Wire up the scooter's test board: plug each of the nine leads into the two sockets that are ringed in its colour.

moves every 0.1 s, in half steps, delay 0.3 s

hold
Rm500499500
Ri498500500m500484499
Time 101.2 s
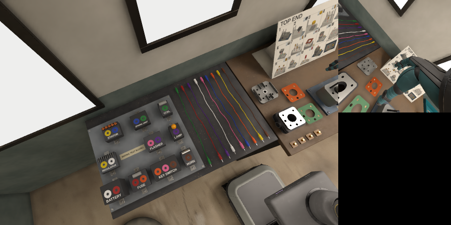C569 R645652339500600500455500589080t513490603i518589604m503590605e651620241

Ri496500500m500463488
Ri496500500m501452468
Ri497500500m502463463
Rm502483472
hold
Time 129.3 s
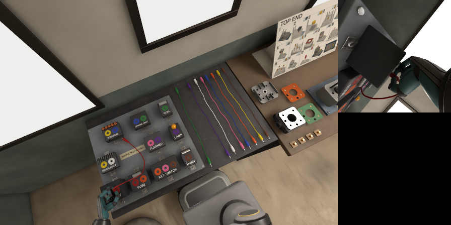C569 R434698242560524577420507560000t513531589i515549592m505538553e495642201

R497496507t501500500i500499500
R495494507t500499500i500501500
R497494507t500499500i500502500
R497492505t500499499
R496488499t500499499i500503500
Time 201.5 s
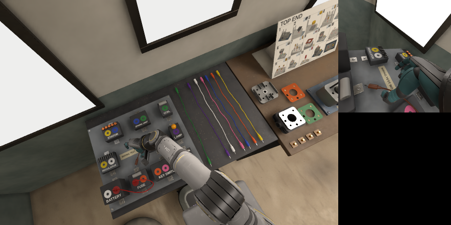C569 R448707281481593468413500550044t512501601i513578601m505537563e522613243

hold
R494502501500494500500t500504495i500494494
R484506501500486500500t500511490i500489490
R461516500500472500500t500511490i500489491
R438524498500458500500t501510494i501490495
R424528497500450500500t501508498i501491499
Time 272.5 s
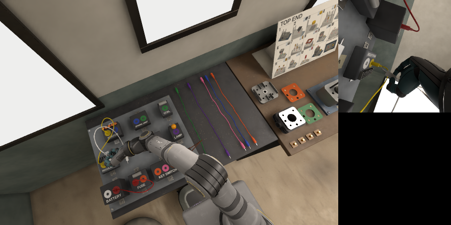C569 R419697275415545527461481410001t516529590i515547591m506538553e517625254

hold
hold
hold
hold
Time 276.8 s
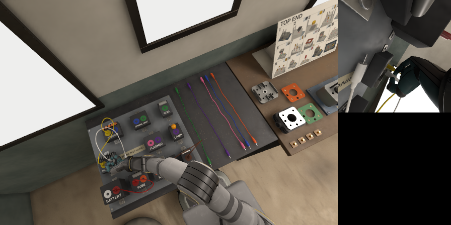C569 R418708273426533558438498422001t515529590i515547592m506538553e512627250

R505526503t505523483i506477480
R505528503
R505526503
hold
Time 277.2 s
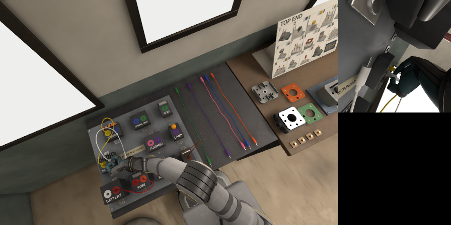C569 R418710273426533558438497422000t514530590i515548592m506538553e511629250

hold
hold
R502508500t504518488i505481486
R499496496t501507497i501492496
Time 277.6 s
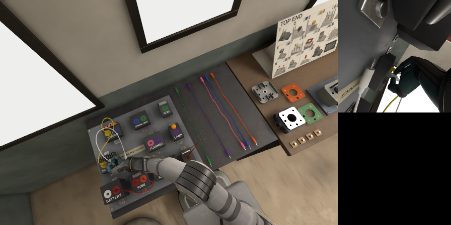C569 R418711273426533558438497422000t513530590i515548592m506538553e510630251

R497494495t500499500i500500501
R499494496t500499500i500501500
R501492496t501499500i500502500
R505488495t501499499i500503499
R512478489498500498500t500496499i499506499m500500501
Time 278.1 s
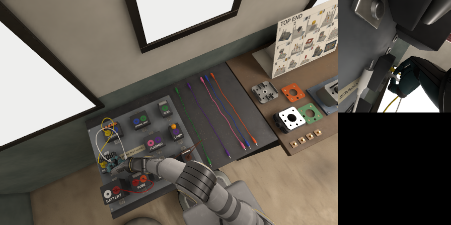C569 R418711272426534558437498422001t513529590i515548592m506538553e511629250

R521468484495500495500t500495499m500499505
R527452480489500488500t500496500
R531436480482502481500t501499501m500500505
R526428485472504473500m500500505
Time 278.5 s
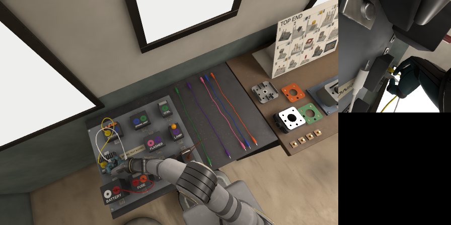C569 R418709271426534558438498422006t514526590i515551592m506538553e511627249

R521430492461510467500
R515442505454516462500t500501500m500500503
R510456518448522461500
R507468533446528464500
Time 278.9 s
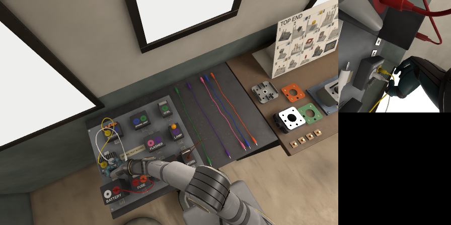C569 R422701268430546555437497423010t515523590i514555592m506537559e518618246

R502478542446530466500
R503486548444532466500
R504492552442532463500
R507500556439532459500
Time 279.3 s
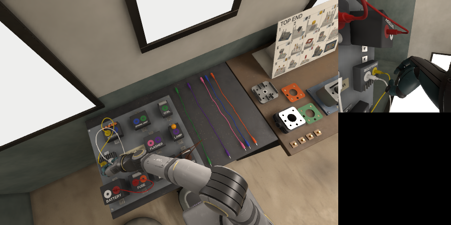C569 R424694268447572545429491431009t515524591i514555592m506537562e525613246

R510506559437534459500
R509522557437534459500
R509538553437534459500
R505556544439532461500
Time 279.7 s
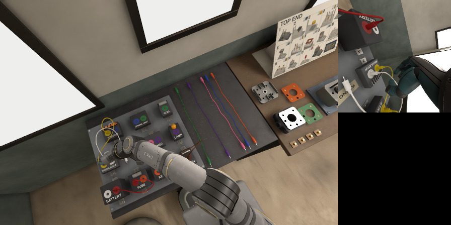C569 R425693276469592526416486448009t515524591i514555592m506537562e519616244

R503566536446528466500
R503562526456524472500
R503550516467518480500
R502532508479512488500
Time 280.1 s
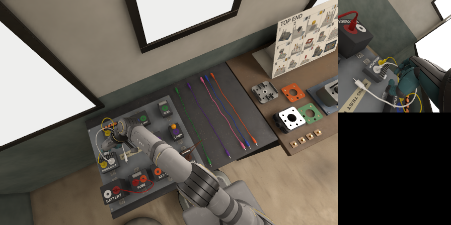C569 R427698284493600495406492468009t515524591i514555592m506537562e510629249

R501518504
hold
hold
hold
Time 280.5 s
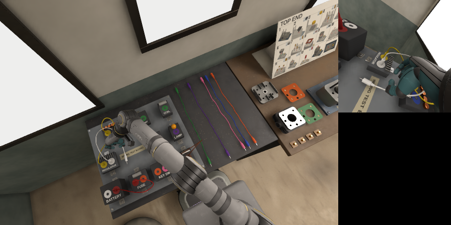C569 R427707286505597475402500480009t515524591i514555592m506537562e506644255

hold
hold
R515510483502494502500
R528522466502490502500
R539542449504488501500
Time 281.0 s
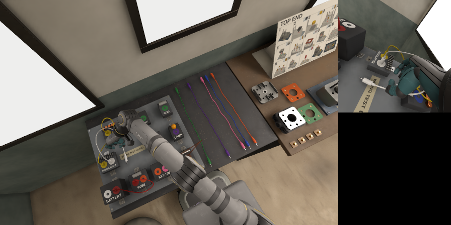C569 R427708286505596473402500481009t515524591i514555592m506537562e506646255

R542556447504486501500
R533560459
R520558478
R509544492
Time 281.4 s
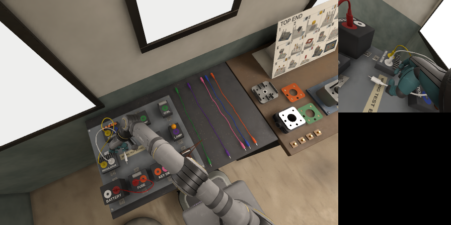C569 R431713281506597475403500476009t515524591i514555592m506537562e507640254

R504530497
hold
R500510498
hold
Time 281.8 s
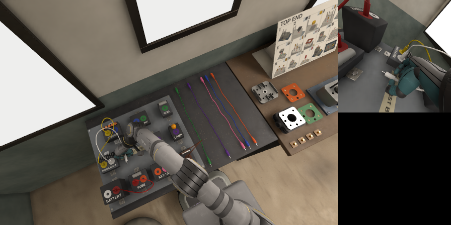C569 R434721277506597476404499473009t515524591i515554591m506537562e507639253

hold
hold
Rt500503500i500497500
Rt500504500i501495500
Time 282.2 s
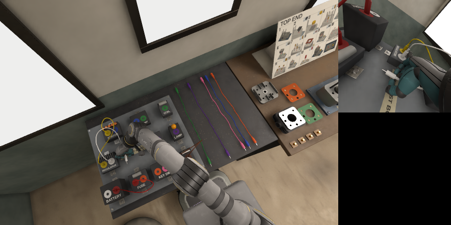C569 R435722277505597476404498473009t515524591i515554591m506537562e507639253

Rt500504500
Rt500503500i501495500
Ri500496501
Rt500499499i500499499
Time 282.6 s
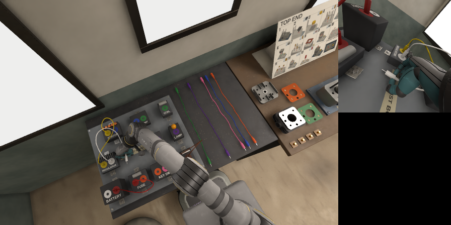C569 R434722277505597476404498473005t515526591i515551591m506537562e507639253

Rt500503497i500497497m500500498
Rt501506496i501494495m500500497
R500496500
R500490500t501508497i501493497m500500497
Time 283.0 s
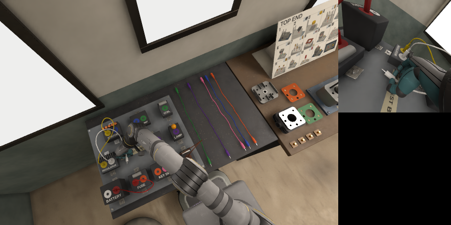C569 R434723277506597476404499473003t514527591i515547592m506537562e507640253

R500480500
R500468500t501509497m500500497
R502462502i502492496
R503460504
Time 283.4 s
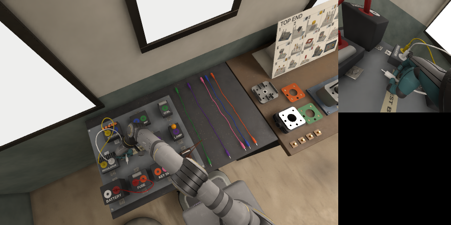C569 R434722277506597476404499473002t515527590i516547591m506537558e507640253

R502464502m500500498
R502474502e508486500
hold
Ri500491495m500501498
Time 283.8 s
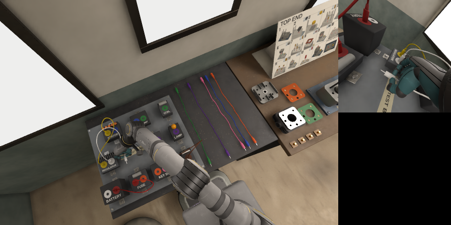C569 R434716277506597476404500473001t515528590i517547592m506537556e507637252

hold
hold
hold
hold
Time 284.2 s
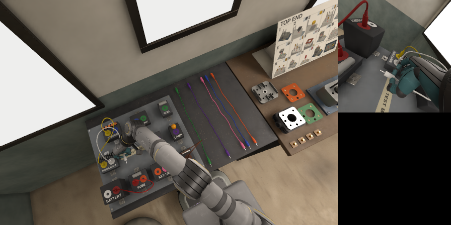C569 R434714277507597476404500473001t515528590i518547592m506538554e508635252

hold
hold
R502484498504500501500
R501466496509500504500t503509496i499491494
R500432490518502509500
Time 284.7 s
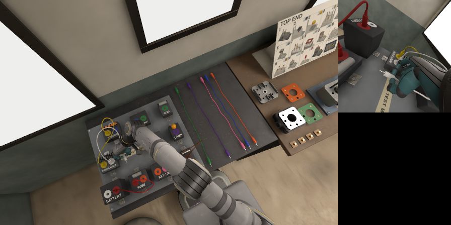C569 R434714277506597476404500473002t514528591i519547592m506538553e508635252

R499402484527502511500
R496376470536502515500
R493366456545504520500i495492494
R488376439554504524500
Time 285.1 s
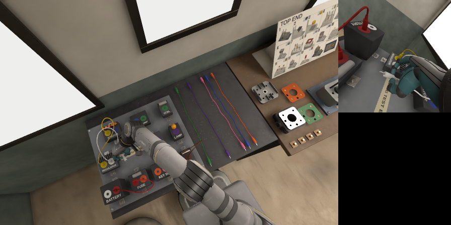C569 R434710277505598480404499473001t514528591i522545592m506538553e510630250

R482398422561504529500t504509495
R477430405567506530500
R475458395571506531500
R474482391574506532500
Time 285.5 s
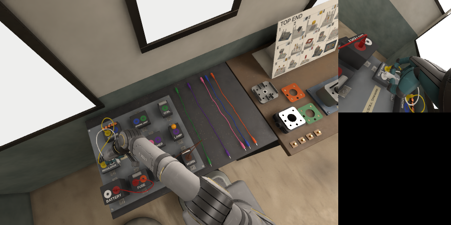C569 R432690271494600503403495474001t514528591i521546591m506538553e518613237

R475494393574506534500e515486450
R477502405574506534500e491500457
R479504416572506533500
R486508438565506530500
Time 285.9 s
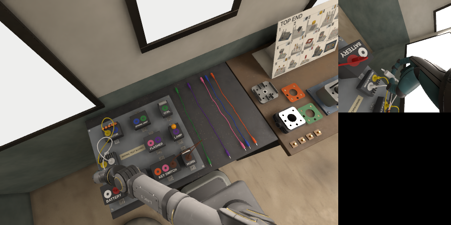C569 R427681256479589540404488474002t515528591i521546592m506538553e527604224

R491512457554504524500
R497514474536502517500
R500512488520502510500
R502508498509502506500
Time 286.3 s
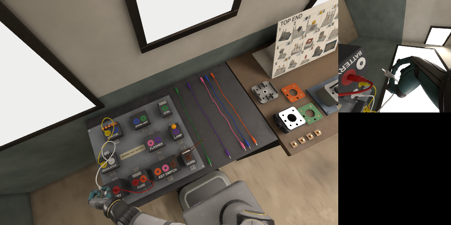C569 R423681243467562571406482471002t516528591i521546592m506538553e524605218

hold
R500500502
hold
hold
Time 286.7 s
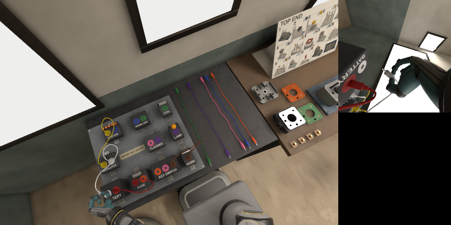C569 R423683240464547580407480470002t516528591i521546591m506538553e519607215

hold
hold
hold
hold
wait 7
